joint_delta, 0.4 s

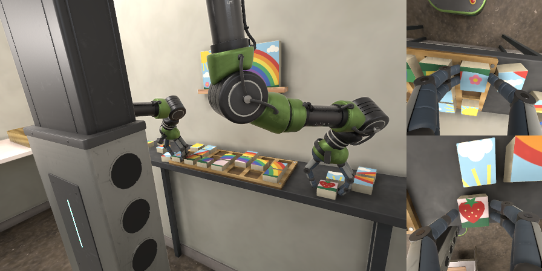R joints 42 -3 84 34 -104 48, 365 -384 27, 10 0 -99, -2 -100 0, 57, tips 0 -38 145, 12 37 146, -12 37 146. L joints -17 -20 101 -39 -85 -64, 356 207 41, 20 -5 -98, 1 100 -5, 45, tips 0 31 145, 12 -31 147, -12 -31 147. Torso joints 816. Base. Camera -329 -454 408, 77 57 -29, 57 -82 -10

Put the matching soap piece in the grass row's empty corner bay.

R500500500500501499501t500500500i500500500m500500500 L483522478488463494485t500488497i500512498m500511498 B500500500
